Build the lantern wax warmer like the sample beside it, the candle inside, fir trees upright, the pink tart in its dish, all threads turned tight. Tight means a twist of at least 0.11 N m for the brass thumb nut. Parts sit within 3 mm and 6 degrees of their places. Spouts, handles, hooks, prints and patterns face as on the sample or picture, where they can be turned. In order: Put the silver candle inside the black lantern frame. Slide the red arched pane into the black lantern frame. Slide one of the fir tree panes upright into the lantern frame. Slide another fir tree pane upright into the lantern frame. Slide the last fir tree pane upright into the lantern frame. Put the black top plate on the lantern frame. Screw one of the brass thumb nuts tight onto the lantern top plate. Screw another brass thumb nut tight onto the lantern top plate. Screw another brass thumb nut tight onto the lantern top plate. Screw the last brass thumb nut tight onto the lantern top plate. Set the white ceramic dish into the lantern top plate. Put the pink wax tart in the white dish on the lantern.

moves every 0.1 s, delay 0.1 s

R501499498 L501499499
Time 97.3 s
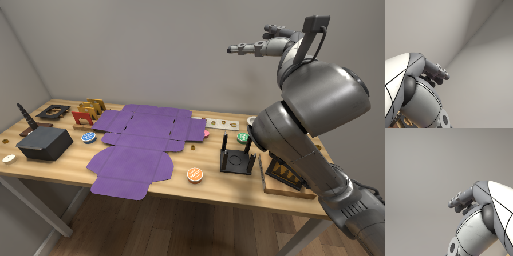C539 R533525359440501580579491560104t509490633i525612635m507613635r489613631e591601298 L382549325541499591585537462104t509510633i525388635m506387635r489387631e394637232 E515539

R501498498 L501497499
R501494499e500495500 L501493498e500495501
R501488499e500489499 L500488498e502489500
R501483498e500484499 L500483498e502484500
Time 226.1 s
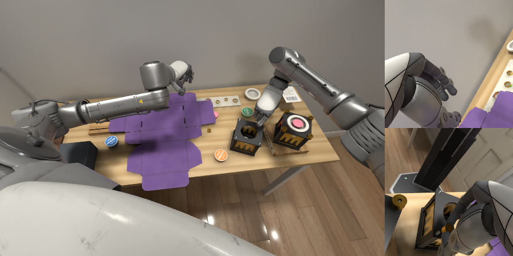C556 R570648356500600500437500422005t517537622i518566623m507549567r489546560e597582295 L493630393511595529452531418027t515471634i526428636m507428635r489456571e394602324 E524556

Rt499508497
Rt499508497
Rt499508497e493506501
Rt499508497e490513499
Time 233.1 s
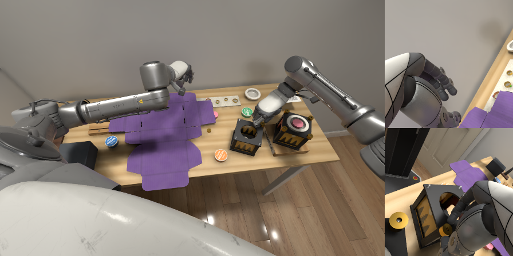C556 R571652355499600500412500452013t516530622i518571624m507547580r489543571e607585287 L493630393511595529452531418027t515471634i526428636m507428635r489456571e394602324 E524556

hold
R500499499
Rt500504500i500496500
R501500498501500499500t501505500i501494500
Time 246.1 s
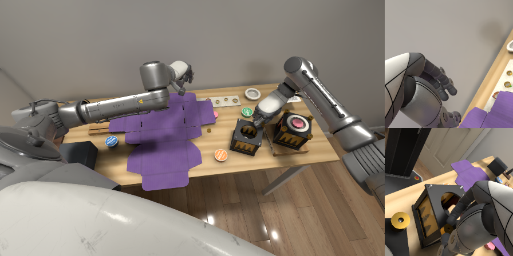C556 R572652355501600500411500455006t517535622i518567624m507547580r489543571e602595285 L493630393511595529452531418027t515471634i526428636m507428635r489456571e394602324 E524556

R500499498500514500500t501511496i502488495m500500496r500500497
R501499499501524500500t501512496m500500497r500500497
R502499498501537500500t501512496m500500497r500500497
R502499498501548500500t501511496i502489495m500500497r500500497
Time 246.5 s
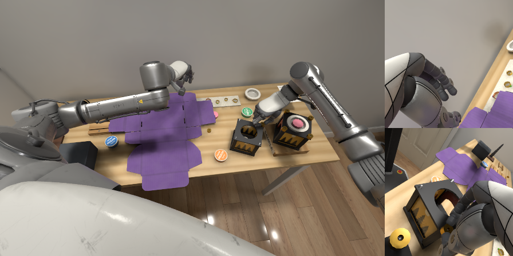C556 R572652355501600500400501491004t517536622i519565623m507547575r489544567e607601275 L493630393511595529452531418027t515471634i526428636m507428635r489456571e394602324 E524556

R501499498501553501500t501511496m500500497r500501497
R501499498501553501500t501511497m500500497r500501497e501536457
R501499498501553501500t501511497m500500497r500501497
R500499498501553500500t500511497m500500497r500501497e479537467
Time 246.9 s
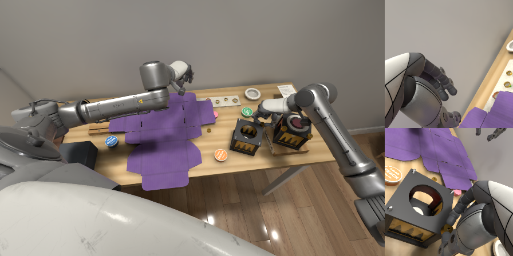C556 R572652355501600499418501557003t517536622i519565623m507547572r489544563e610612261 L493630393511595529452531418027t515471634i526428636m507428635r489456571e393602324 E524556

R500499498501554500500t500511496m500500497
R500500498502554499500t501511496m500501498r500501498
R500500498501553499500t501511496m500501498r500501499
R499499498501553499500t500510496m500502499e452520502
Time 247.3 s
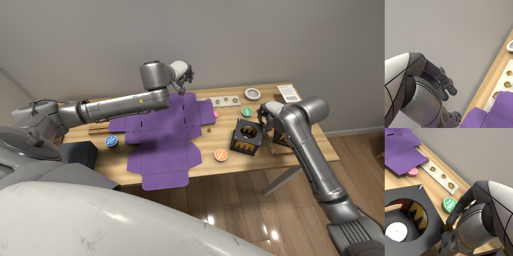C556 R572652355500600499485501599004t517537622i519565623m507547569r489546560e597627250 L493630393511595529452531418027t515471634i526428636m507428635r489456571e394602324 E524556

R499499498500554499500t500510496e473505512
R499499498500552499500t500510496e494491522
R499499498500543498500t500510497e503486525
R500499498500532498500t500510497e499488523
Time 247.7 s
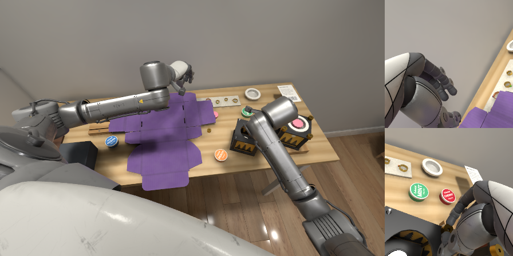C556 R572652355499600500559501581004t517537621i519565624m507549568r489546560e585631254 L493630393511595529452531418027t515471634i526428636m507428635r489456571e394602324 E524556

R500499498500518499500t500510497
R500499498500506499500t501510497
Rt501510497
Rt501510497
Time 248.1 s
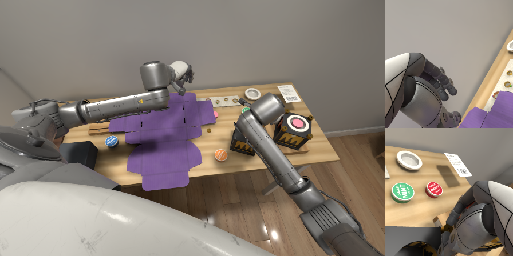C556 R572652355500600500575500566004t517537622i519565624m507549568r489546560e585628259 L493630393511595529452531418027t515471634i526428636m507428635r489456571e394602324 E524556

R500499499500500500500t501508497i501491496
Rt500503499i500497499
R500499499500498500500t500499500i500501500
R500498499500493500500
R500497498500485500500t500499500i500501500
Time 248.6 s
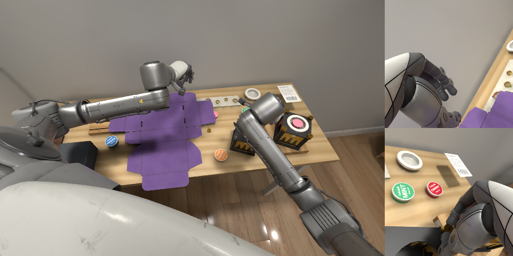C556 R572652355500600500575500566006t517536622i519566624m507549568r489546560e585628260 L493630393511595529452531418027t515471634i526428636m507428635r489456571e394602324 E524556

R501496499500471500500t500499500e532492489
R501496499500459500500t500497500i500502499e545486486
R501497499500454501500i500503499e548481486
R501498499500452501500t500497500m500499504r500499504
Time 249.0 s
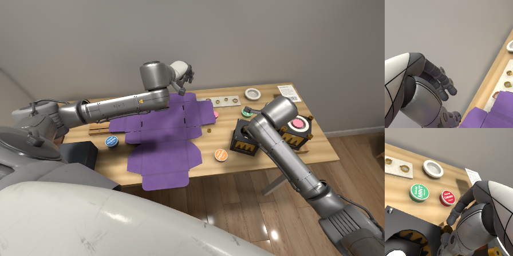C556 R572651355501600499542500591008t517534622i519568624m507549568r489546560e597625255 L493630393511595529452531418027t515471634i526428636m507428635r489456571e394602324 E524556

R501498499500451501500i499502500m500499506r500499506
R501498499500451502500t500498500m500500506r500499506
R501498500500452502500m499500506r500499506
R501498500500452502500m499499506r500499505
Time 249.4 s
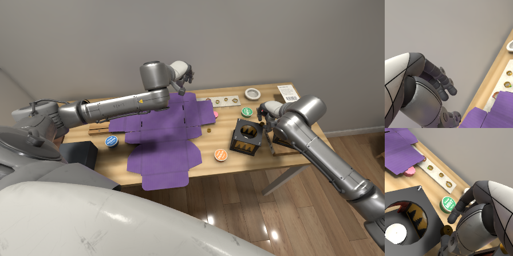C556 R572651355502600499470501595012t517532622i518571623m507548573r489545565e616612253 L493630393511595529452531418027t515471634i526428636m507428635r489456571e394602324 E524556

R501498499500452502500r500499504
R501497499500453501500m500499503e503468531
R500497500500452501500
R499497500499451501500
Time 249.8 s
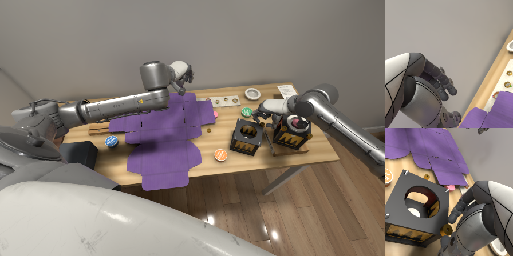C556 R572651355502600500415501552012t516531622i518571623m506547579r489544571e624596262 L493630393511595529452531418027t515471634i526428636m507428635r489456571e394602324 E524556

R499498500499452501500
R499499499499453501500
R499500498499461500500
R499501498499471500500
